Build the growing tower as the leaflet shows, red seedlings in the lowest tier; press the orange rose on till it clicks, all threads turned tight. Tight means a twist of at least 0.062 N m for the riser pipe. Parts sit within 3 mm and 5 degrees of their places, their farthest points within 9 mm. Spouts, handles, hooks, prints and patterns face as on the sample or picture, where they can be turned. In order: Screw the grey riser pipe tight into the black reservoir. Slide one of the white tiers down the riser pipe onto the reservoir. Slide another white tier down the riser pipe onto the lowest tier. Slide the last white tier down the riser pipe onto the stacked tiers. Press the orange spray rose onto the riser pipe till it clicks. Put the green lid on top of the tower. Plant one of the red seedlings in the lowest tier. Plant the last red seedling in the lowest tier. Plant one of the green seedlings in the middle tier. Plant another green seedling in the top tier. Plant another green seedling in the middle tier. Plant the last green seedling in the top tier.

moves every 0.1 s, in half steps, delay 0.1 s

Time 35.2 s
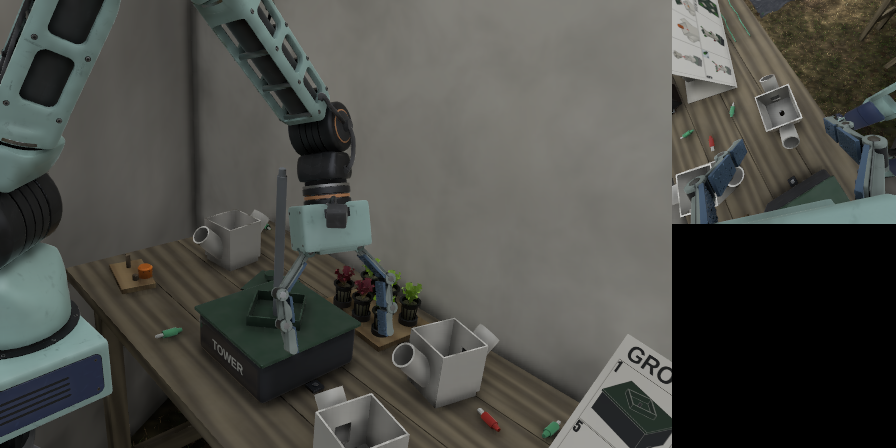C523 R513621417518590461410499457125e456493406

R507546483494488495500
R503524491497494497500
hold
hold
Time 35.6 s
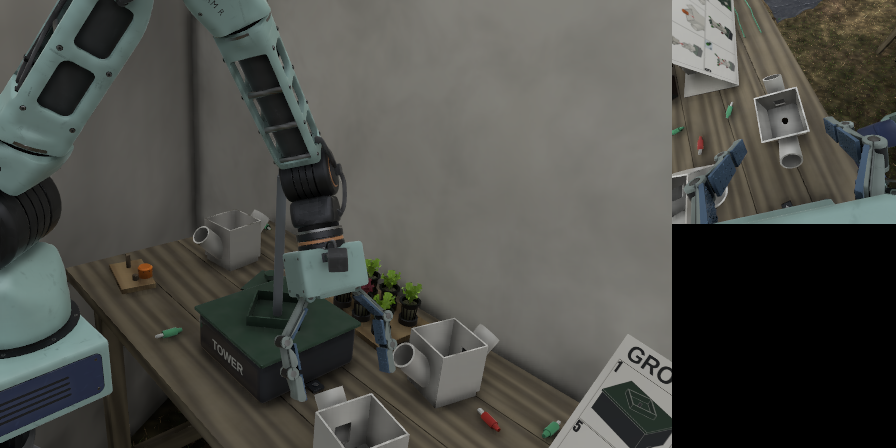C523 R515629414523588459413500450125e460495407

hold
R507512489
R514524479499498498500
R516532476
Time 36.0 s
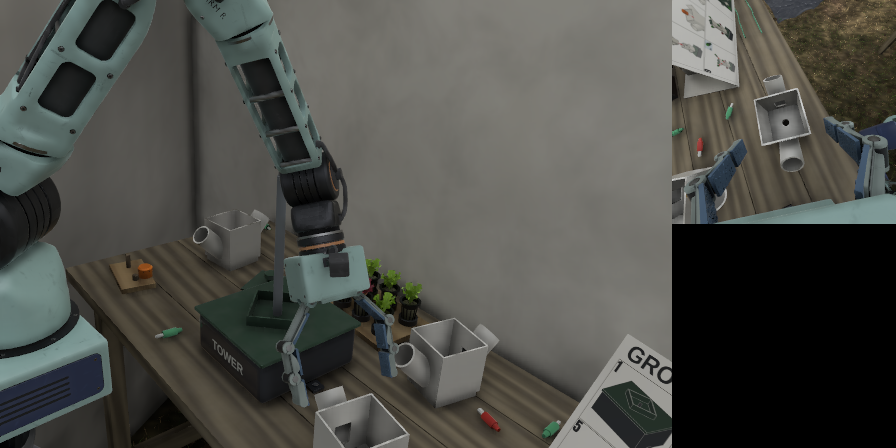C523 R516632411524588459413500450125e462497407

R514536479
R512540479e532526490
R511540482
R509534482
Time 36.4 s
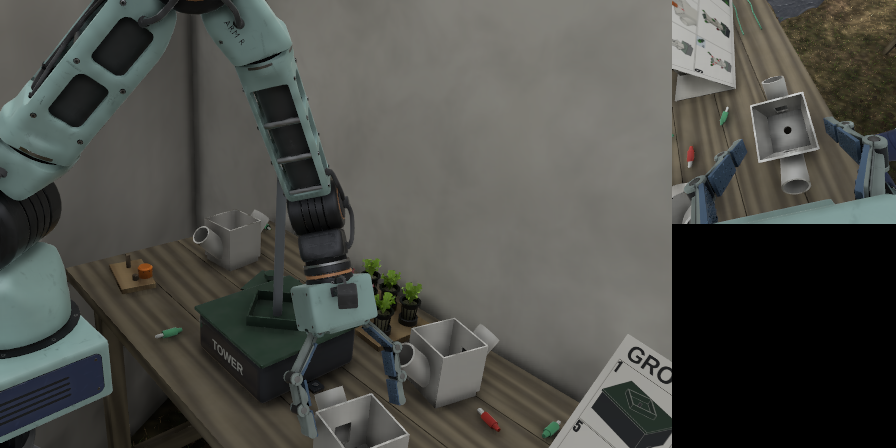C523 R519640407524588459414500450125e469502405

R508528487
R505524490
R503520491
R503510495
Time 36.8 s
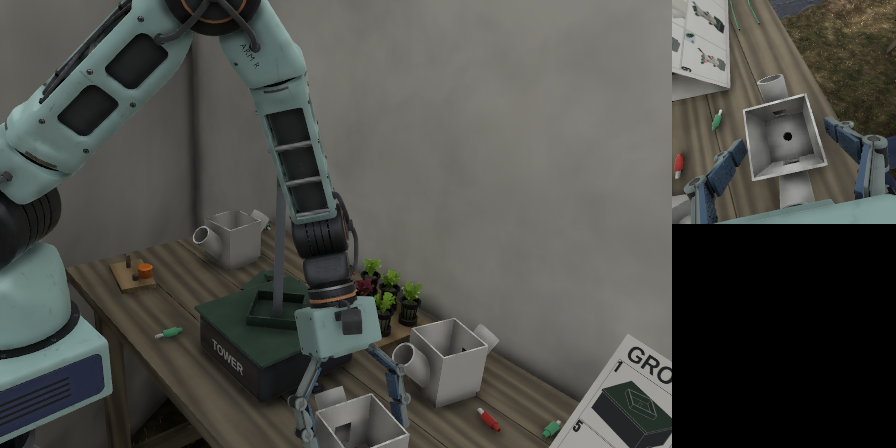C523 R520646404524588459414500449126e473506405

hold
hold
R500500500500502500460
R500500500500502500460
R500500500500500500460
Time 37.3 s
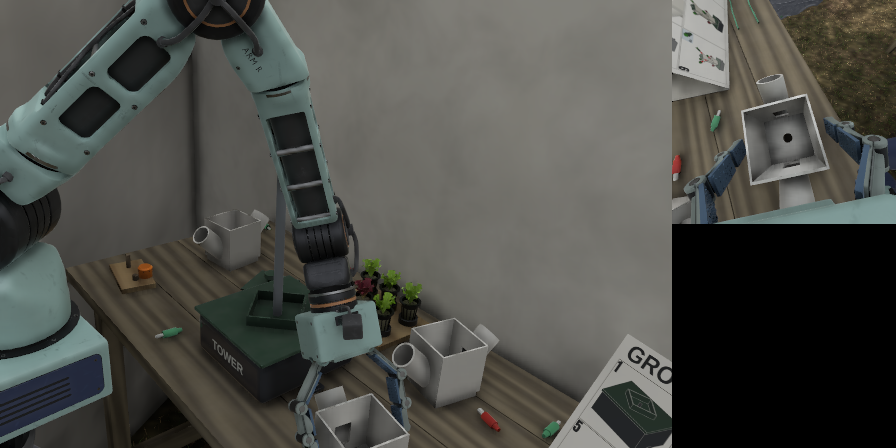C523 R521646404524588459413500450121e473506405

R500500500500500500467
hold
hold
hold
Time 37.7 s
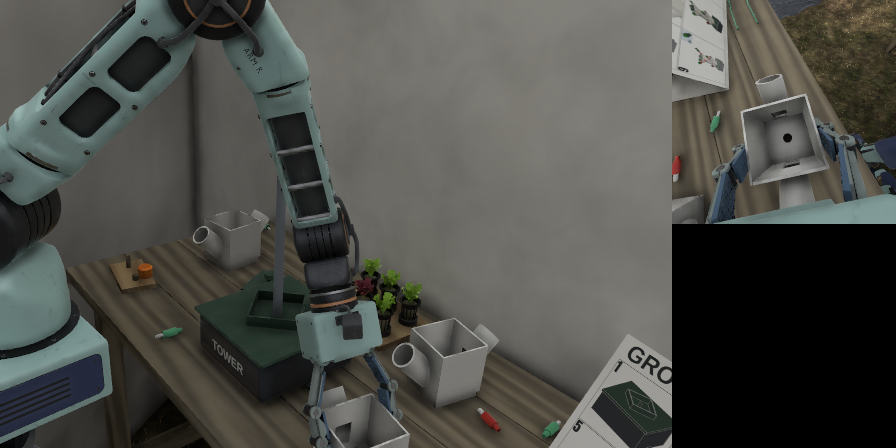C523 R521646404524588459413500450090e473506405

R500500500500500500492
hold
hold
R500478500
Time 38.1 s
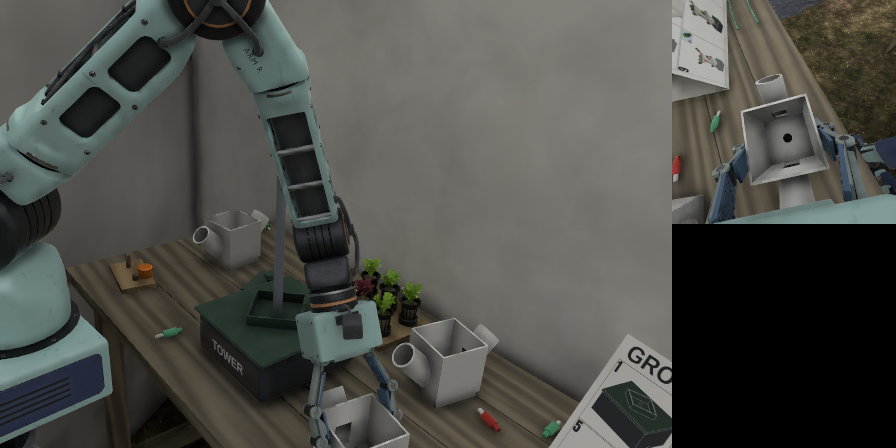C523 R521646404524588459413500450089e473506405

R501454502500498500500
R501426516500492500500
R499410536500486500500e434450498
R497398551497480499500e425448503
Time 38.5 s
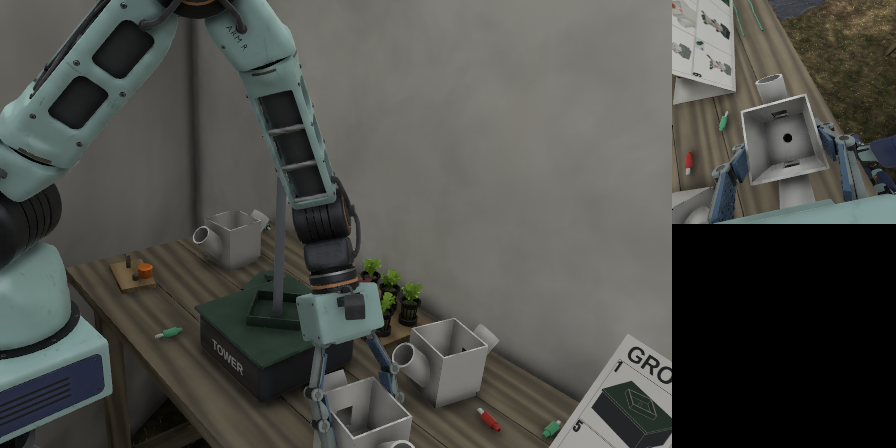C523 R521635407525588460415500447089e462497404

R498394559497478499500
R498394566500476500500
R499396570500476500500
R498396574499476498500
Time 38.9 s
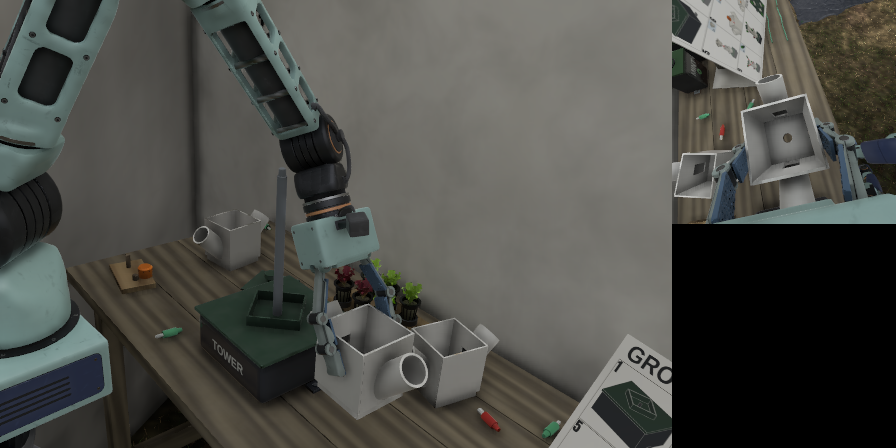C523 R520612420532588465426500433089e444487407

R498402578499476498500
R497406583500476500500
R499406589500476500500
R498410593499476498500
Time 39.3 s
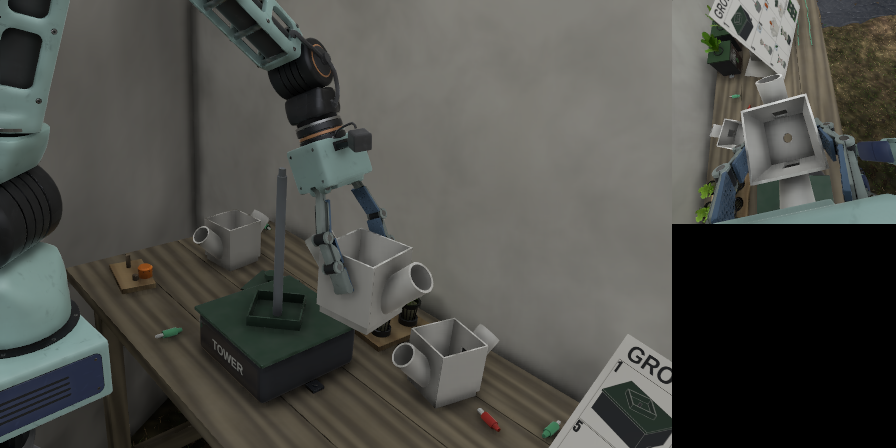C523 R519590438537588471439500421089e432483410

R496418594499476498500e492500507
R496420600500476500500e506502505
R497428597500478500500
R498430606500476500500
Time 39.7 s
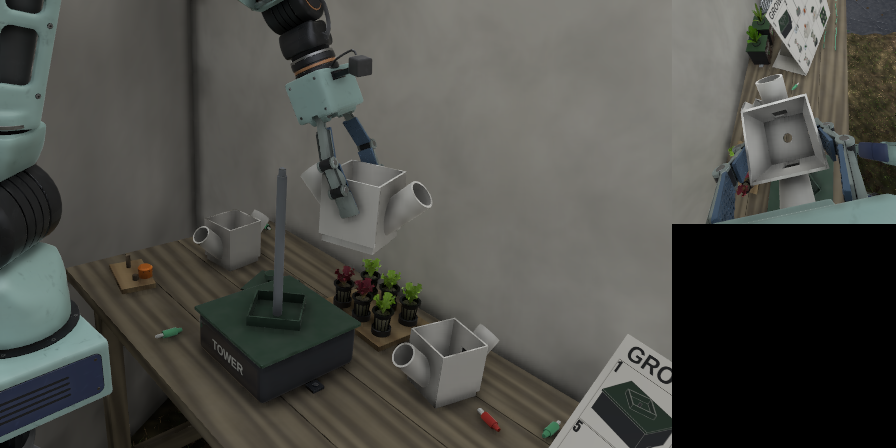C523 R518572458542588478454500411089e433484412

R496434606502476499500
R496440600501478497500
R495444592501480497500
R496458573502484499500
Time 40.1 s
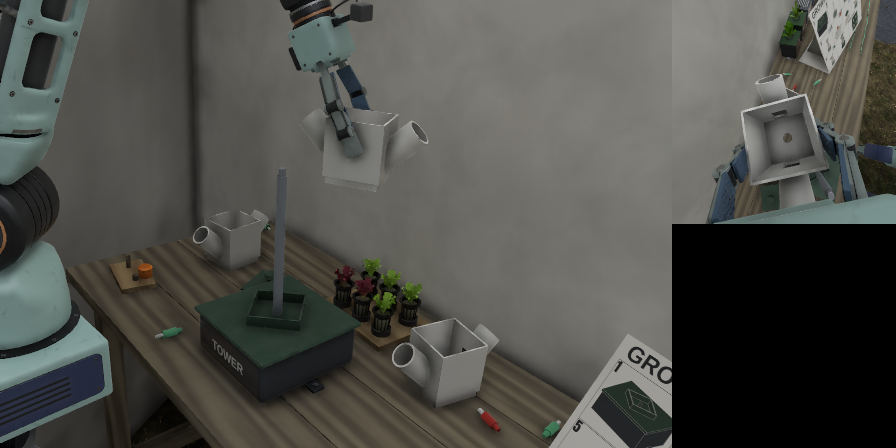C523 R517559481545588485470499405089e441487417

R499472549500488500500
R499484523
hold
hold
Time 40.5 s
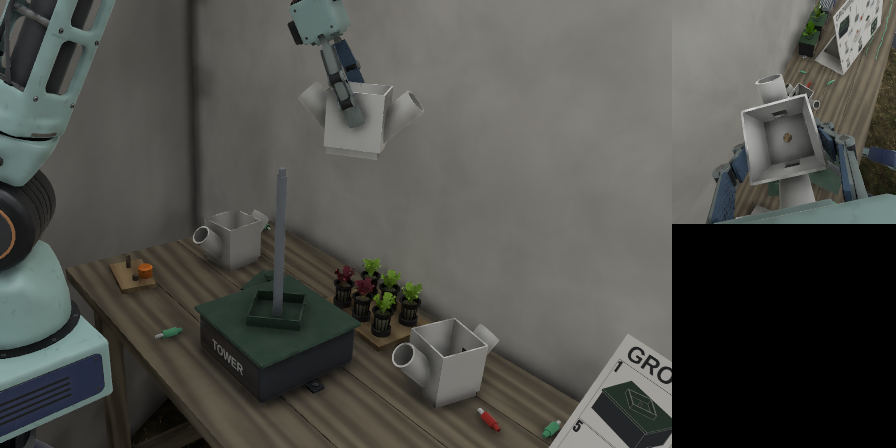C523 R516554490545588488476499403089e444488420

hold
B499501501
B493505511
R498498501 B482512528
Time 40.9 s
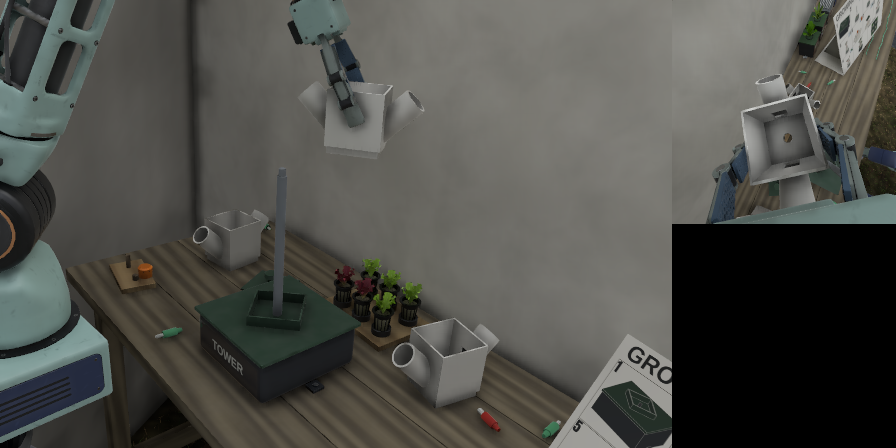C523 R516554490546588489477499403089e442488420

B471519543
B467522549
B471519543
B482512528
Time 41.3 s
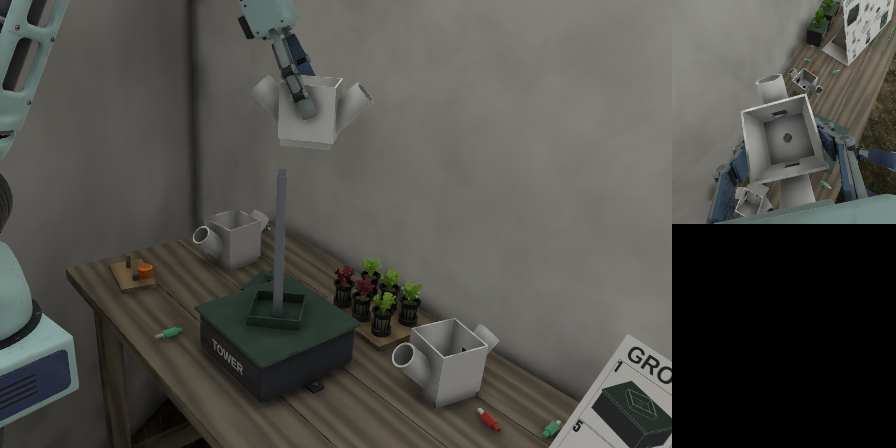C523 R489554501547588494489499401089e424488421

hold
hold
hold
hold
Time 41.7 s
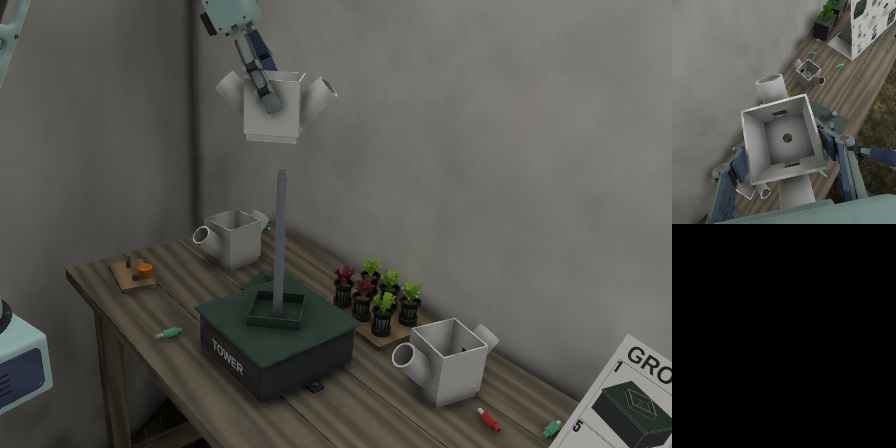C523 R483554502547588496492499400089e423488421

hold
hold
R502500480
R506502458
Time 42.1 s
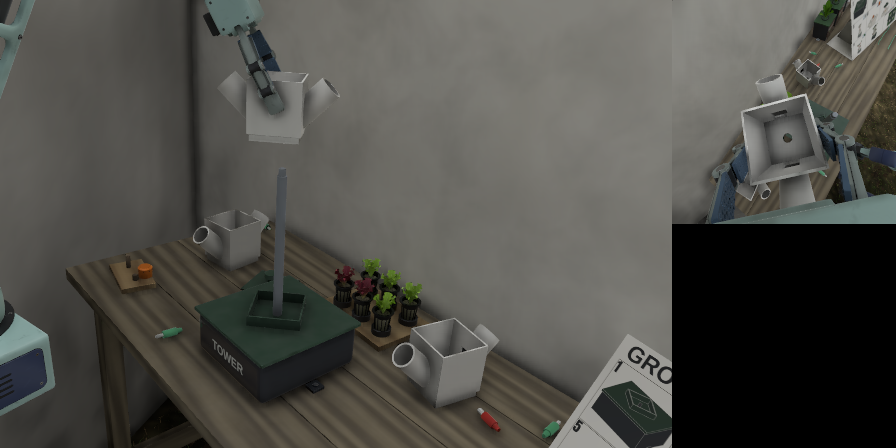C523 R483554502547588496492500400089e421487420

R507500437
R509502424500502500500
R511502417
R513504420500502500500
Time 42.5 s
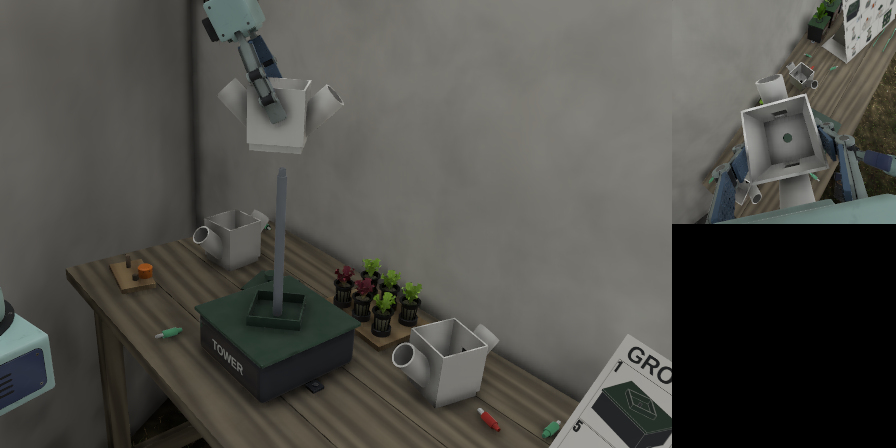C523 R485555487547588497492500400089e408483412

R511510429
R509516441
R504524467
R500530487
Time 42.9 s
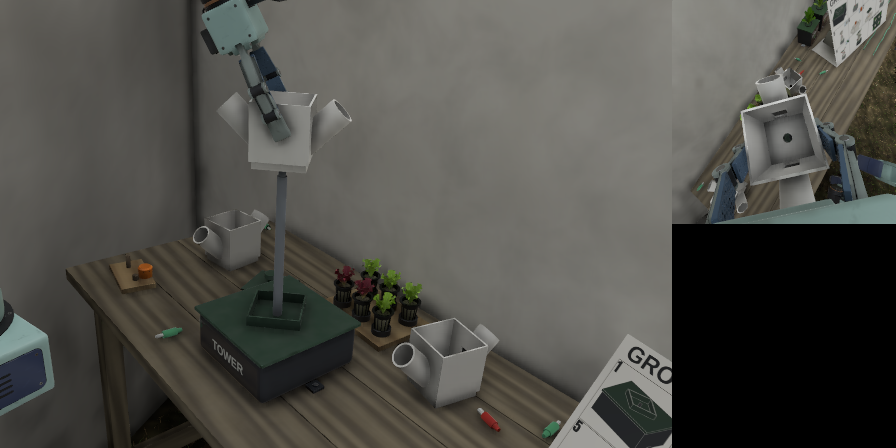C523 R487558473547588497492501400089e397481410

R498530501
R498526501500500500500
R499516498
hold
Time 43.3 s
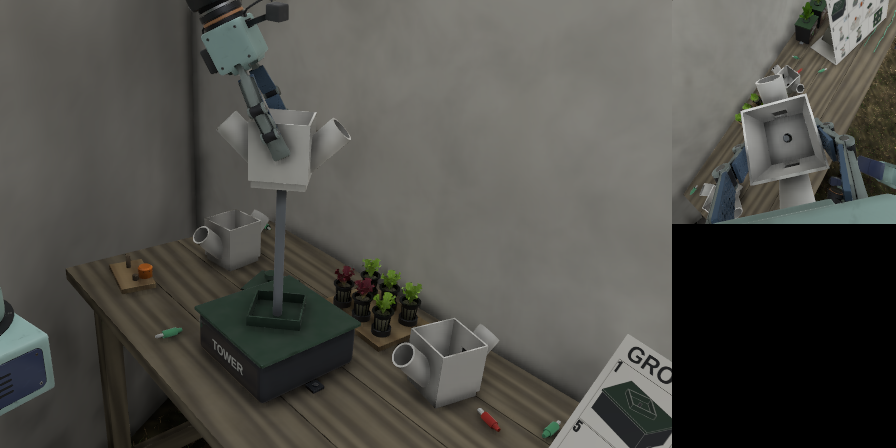C523 R487564473547588497492501400089e398481410

hold
R499516498
R499540498
R499566498
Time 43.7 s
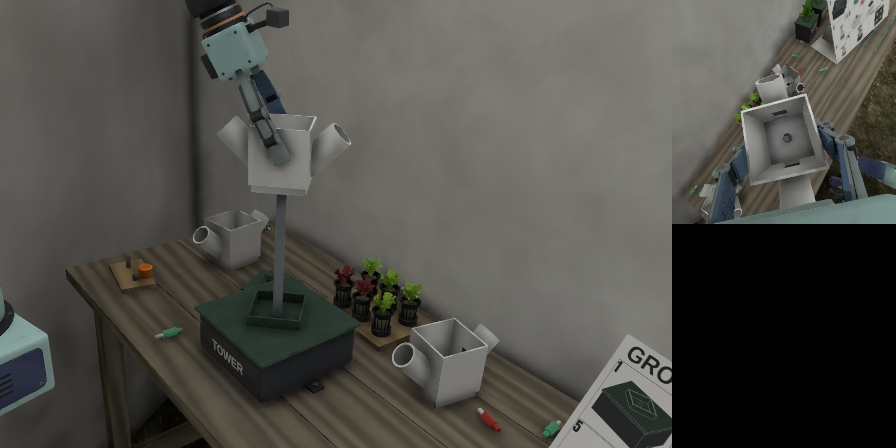C523 R487567473547588497492501400089e400482410

R499582498500500500500
R499590498
R499594498e566512504
R499596498e571518507
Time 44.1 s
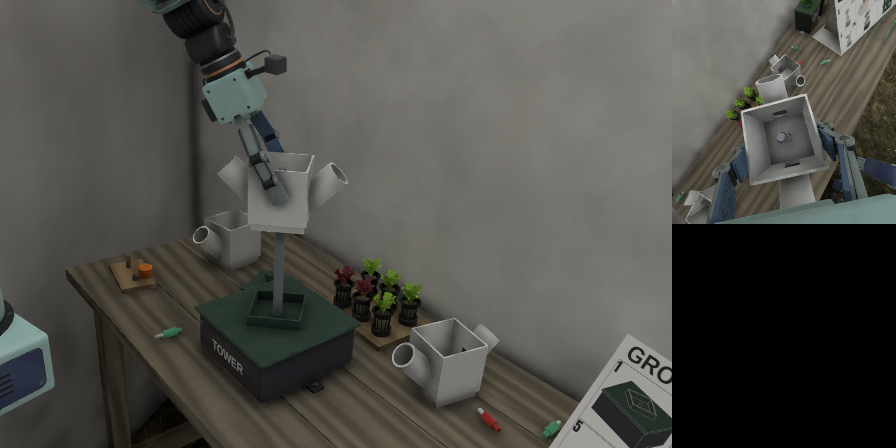C523 R488586473547588497492501400089e412483411

R499598496501500502500e571522513
R497596497
R497586499
R497568499
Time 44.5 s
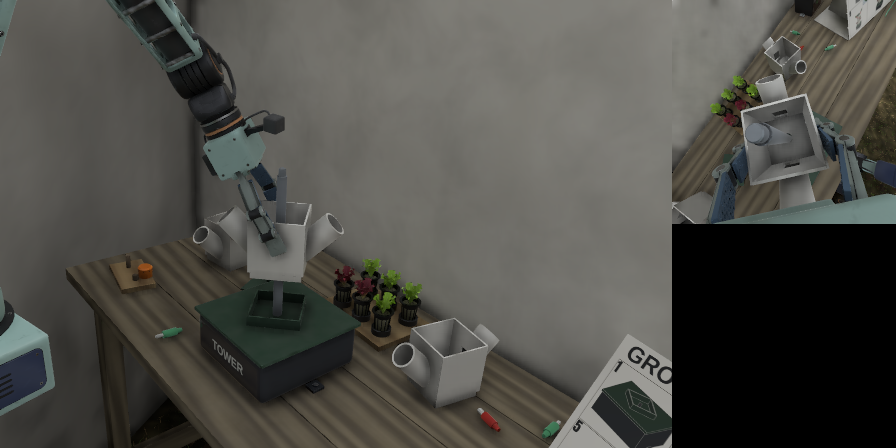C523 R488607473547588498492502400089e426488415

R497546499
R497522497
R499506498
hold
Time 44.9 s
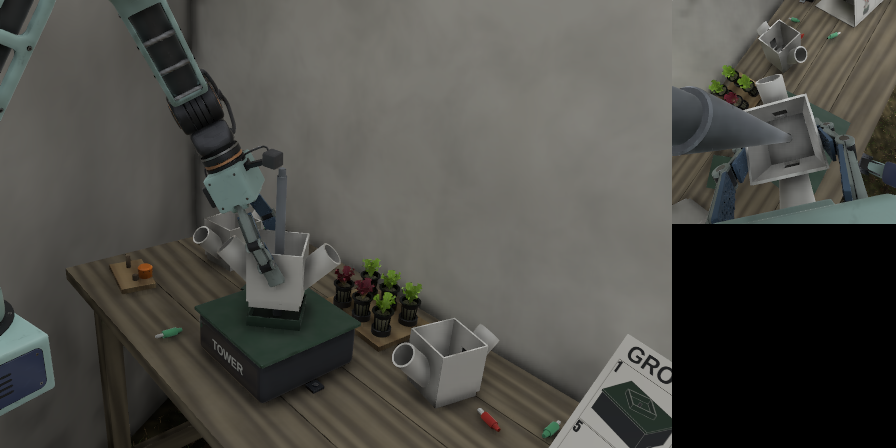C523 R487616473547588497492502400089e430491418

hold
hold
R499510498500502500500
R500522500
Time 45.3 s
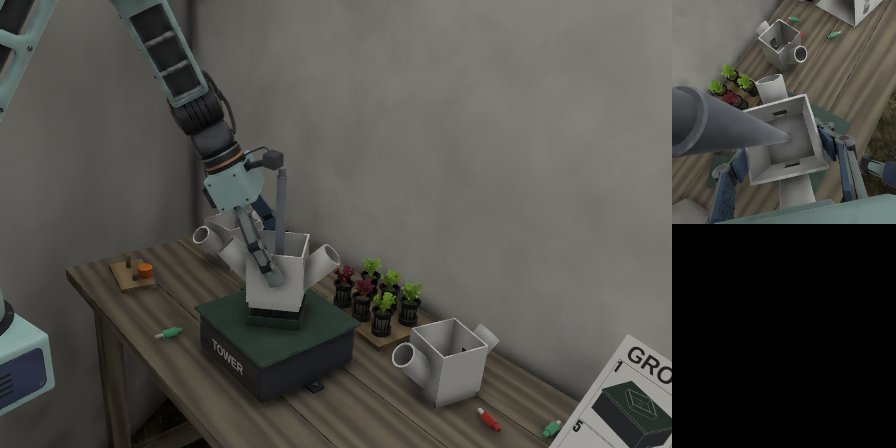C523 R487617473547588497491502400089e431491418

R500524500498502501500
R500520500
R497518499
R499518496
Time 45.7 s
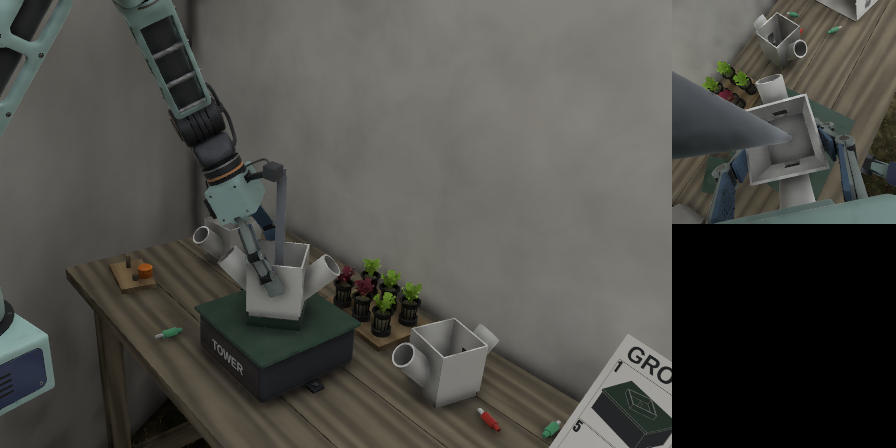C523 R488622473548588497491501400089e434493421

R499514498
R499504496499502503500
hold
hold
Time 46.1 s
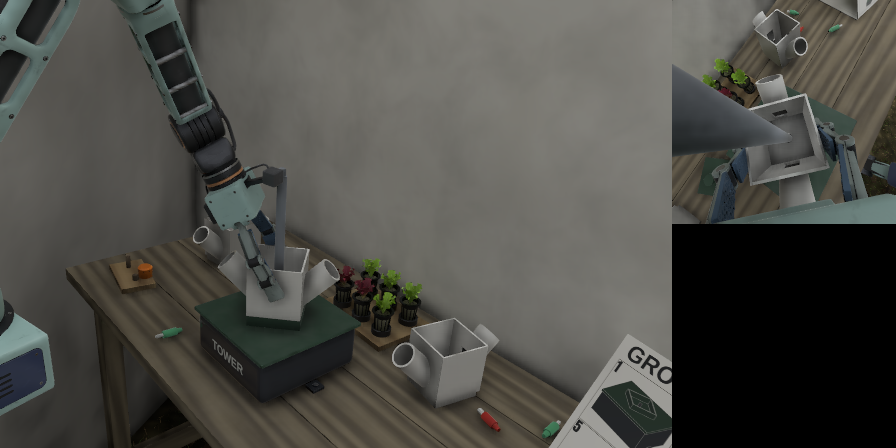C523 R488623474548588496491501400089e435494422

R499504496501502502523
hold
hold
hold
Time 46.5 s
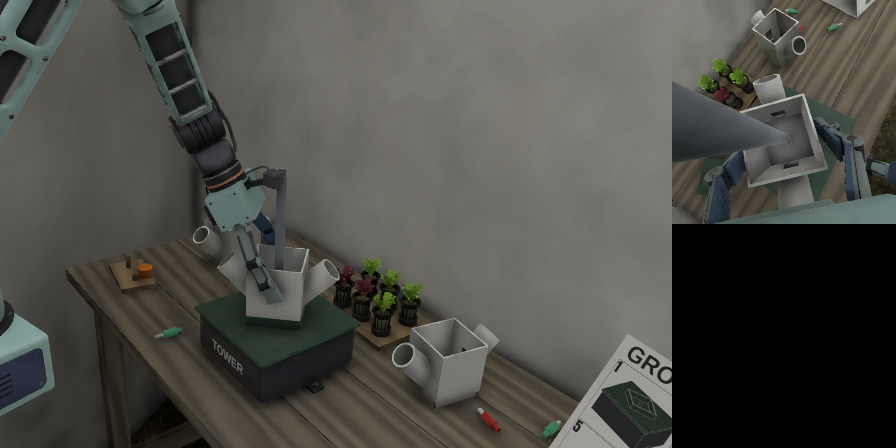C523 R488624473547588496490501400113e436494421

hold
hold
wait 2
R490482501
R480462502e471480482
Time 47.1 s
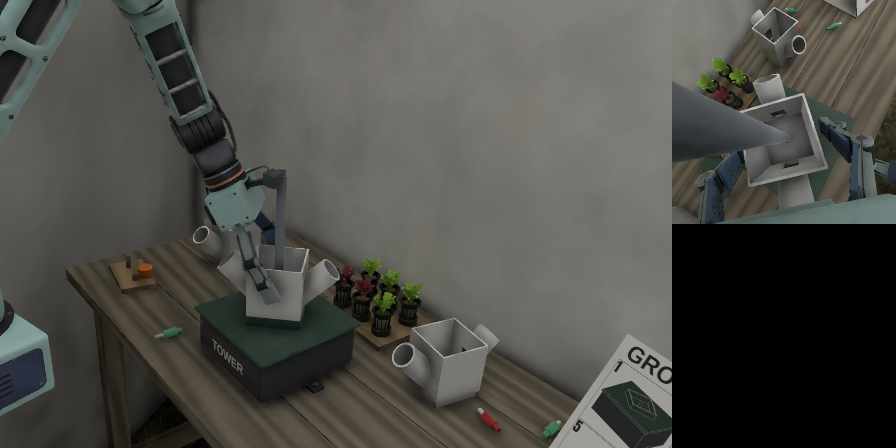C523 R487622473547588496490501400113e434493421

R475444500500498500500
R479430498500496500500
R503412495499492498500
R531400490499488496500
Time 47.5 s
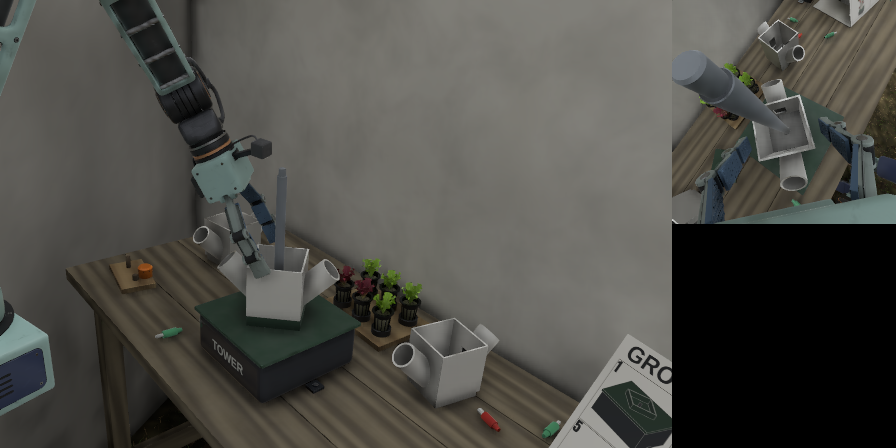C523 R483606473547588498494501400113e421486414

R552398486499484496500
R561406481499482498513
R579422477499482496500
R592446473499482496500e516502478
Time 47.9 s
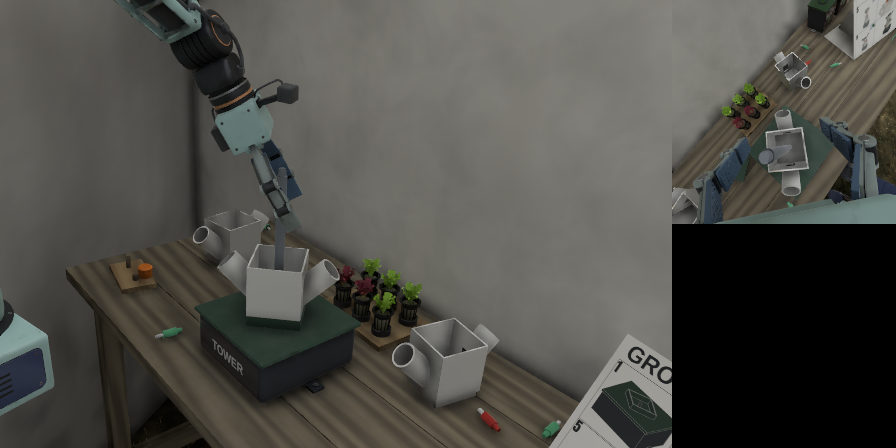C523 R497586469549587504506501400125e410483409

R604486469499480496500e554512472
R603524467499480496500
R593556470501482496500
R584576473501482496500
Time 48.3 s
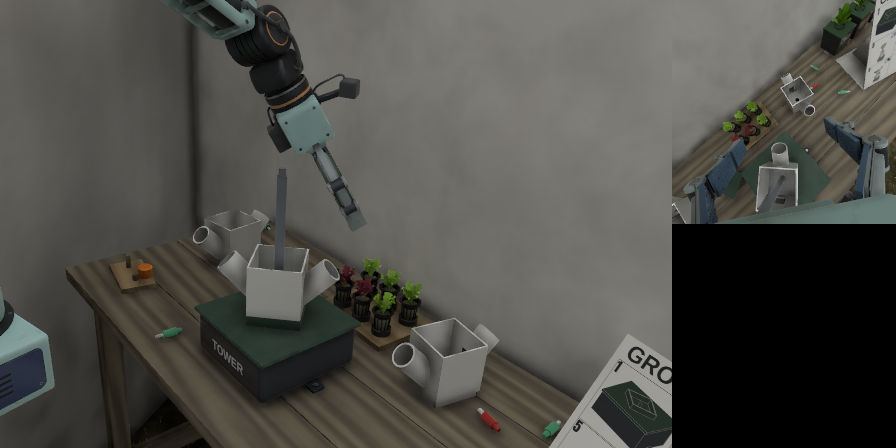C523 R519589462549586511521501402126e425487403

R573588479501482496500
R569596480501482496500
R564596482503482495500e580552487
R561600481503482495500e580558487
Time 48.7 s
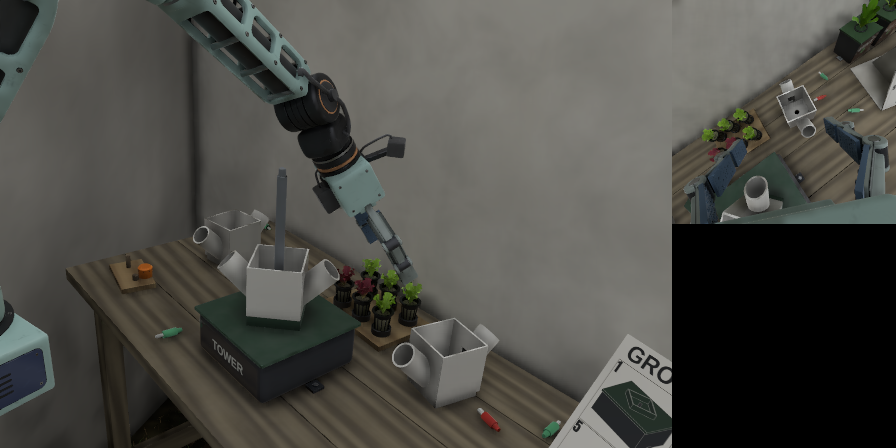C523 R535609457549585518534500406126e444498399

R556594484501484496500e571558492
R548586487501486496500
R537564490501488497500
R525544494501492497500
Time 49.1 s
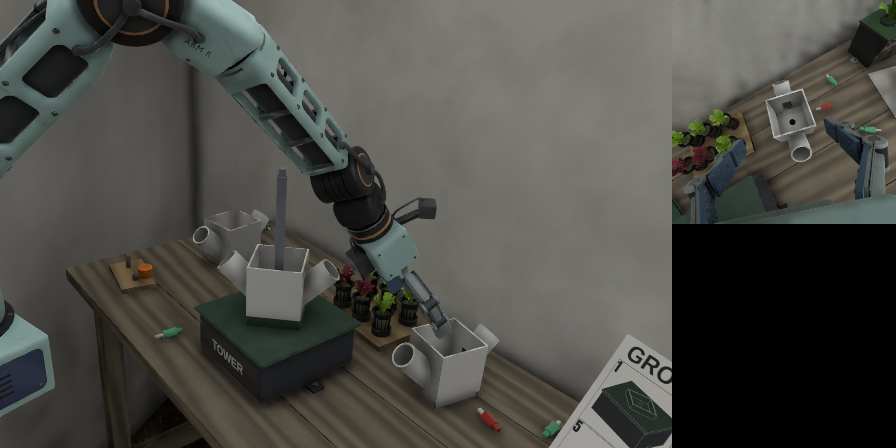C523 R546627453549584524544500410126e458510396

R511524496
R501508502500498500500
hold
hold
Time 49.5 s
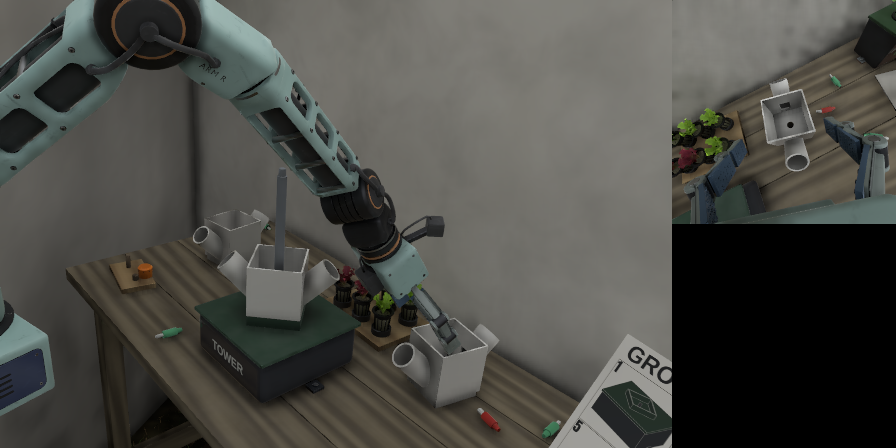C523 R547630453549584525545501411126e460512396

R501502502
hold
R502502499
R510512499499500498500
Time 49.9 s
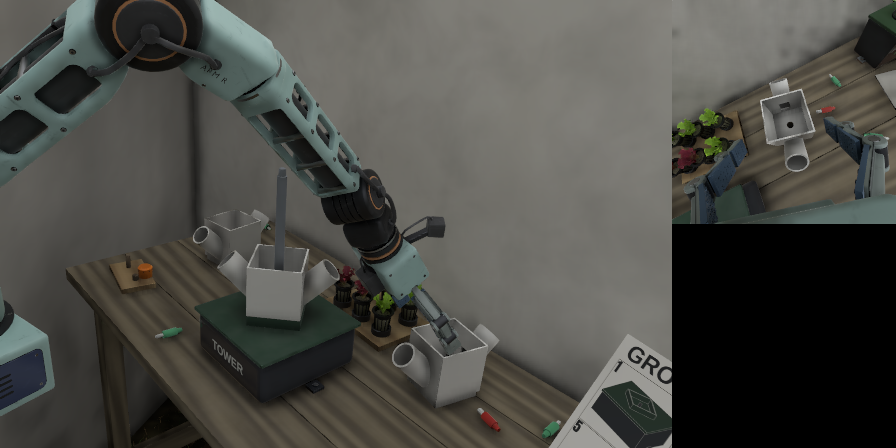C523 R548630453549584525545500411126e460512396

R523524499
R528532504
R527536506500502500500
R524536509
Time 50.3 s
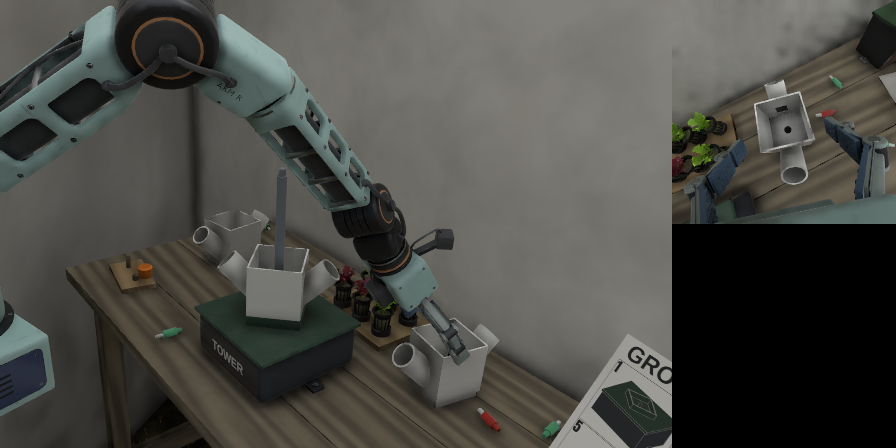C523 R553637453549584525545500411126e465518399

R522536510
R519530509
R517526507
R515522508
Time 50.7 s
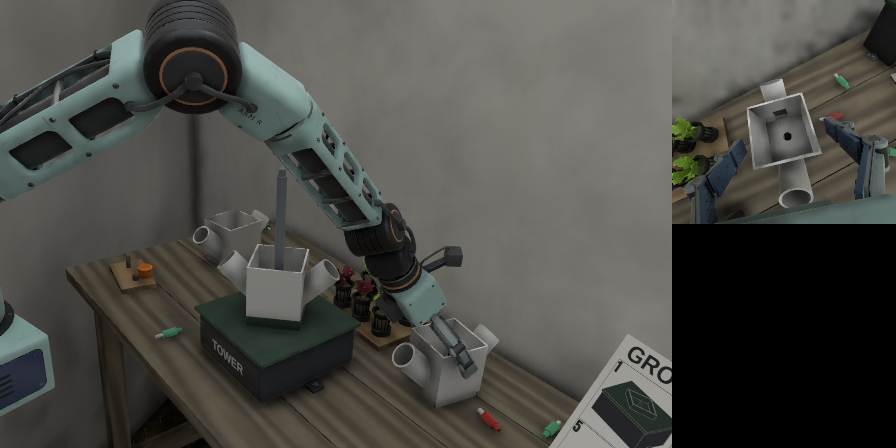C523 R557644456549583524545500411126e469524402

R512518505
R505510503
hold
hold
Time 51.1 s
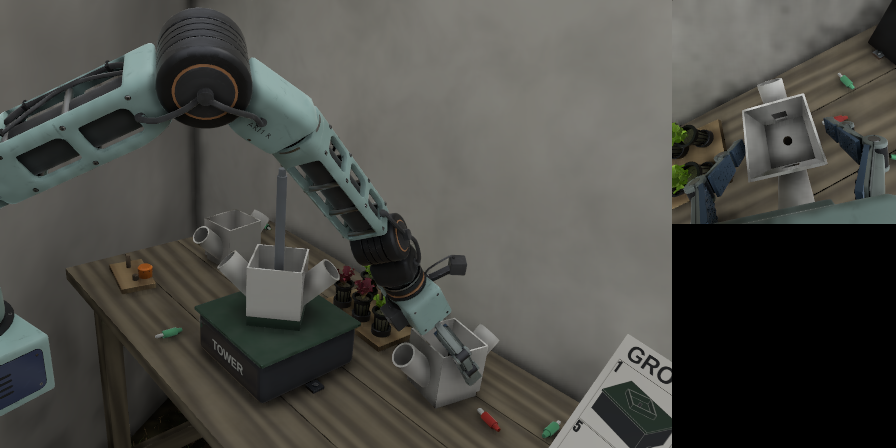C523 R558647456550583524545499411126e471527403

R500500500500500500460
R500500500500500500460
R500500500500500500460
R500500500500500500464
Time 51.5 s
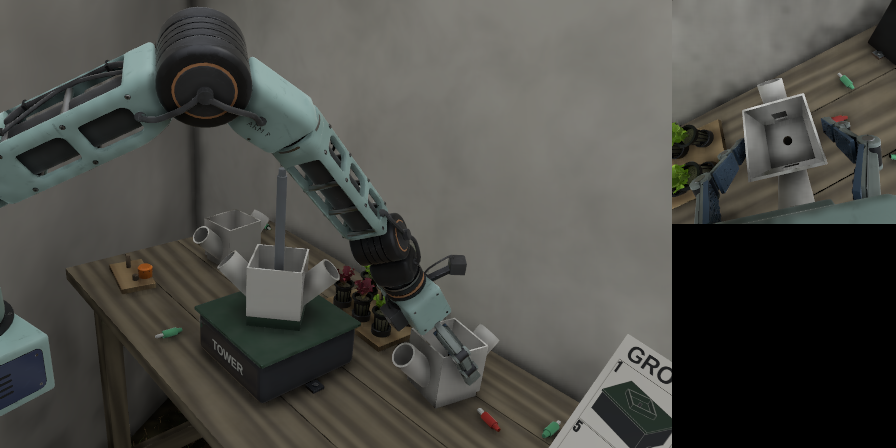C523 R558647456550583524545499411108e471527404

hold
hold
hold
hold
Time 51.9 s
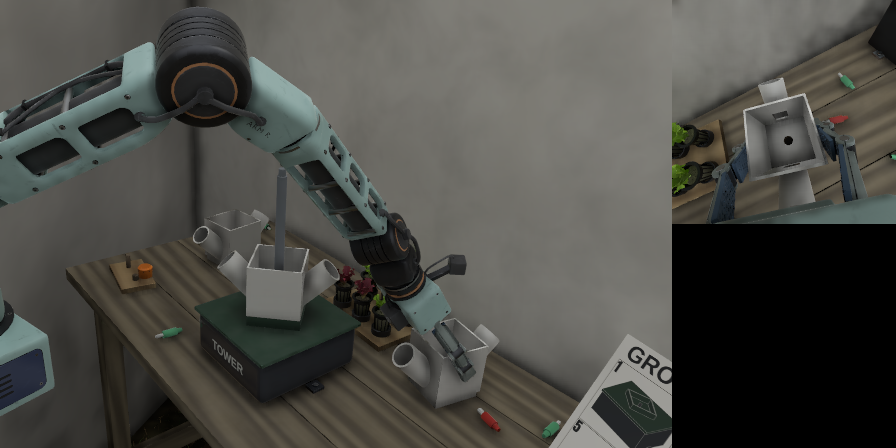C523 R558647456550583524545500411090e471527403

R500500500500500500492
hold
hold
R502480499
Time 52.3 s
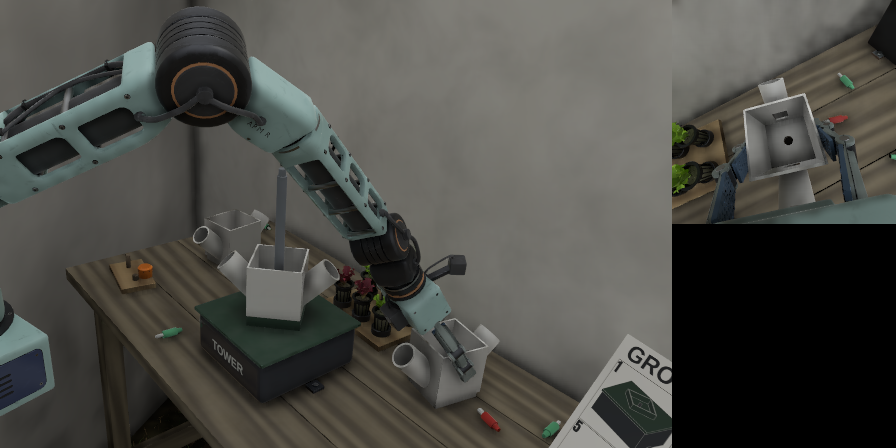C523 R558647456550583524545500411089e471527403

R498458501500498500500e492486467
R487430504499490498500e481474447
R470416505501482497500
R454402508501474497500
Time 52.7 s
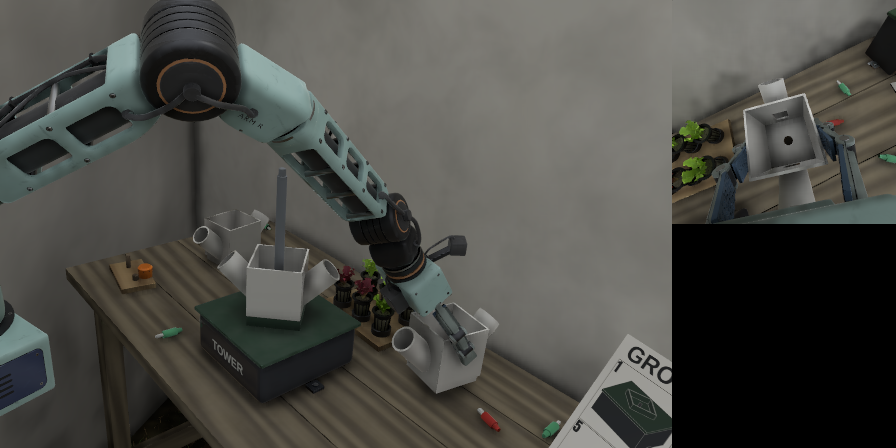C523 R555634457548583527551499414089e467521394

R444398509500468500500
R441398512500466500500
R441398512500466500500
R441400512500466500500e467496429
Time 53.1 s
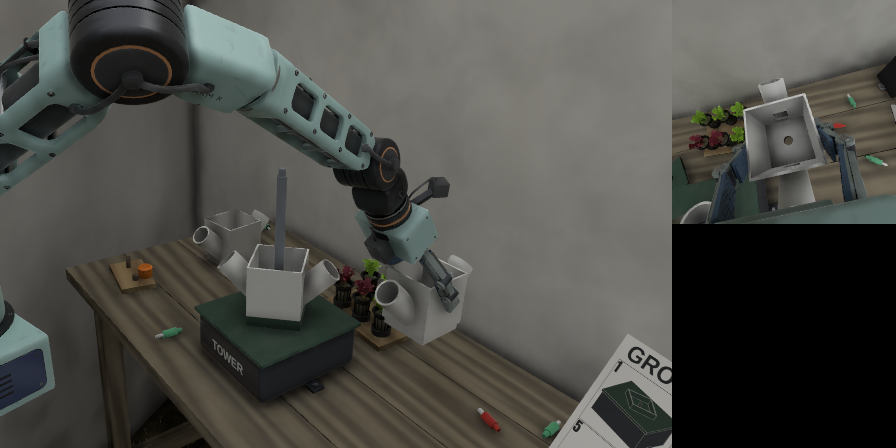C523 R543612459539584538570499428089e458515376

R441398512502464499500
R443400512502464499500
R441398512500464500500
R439398513500466500500
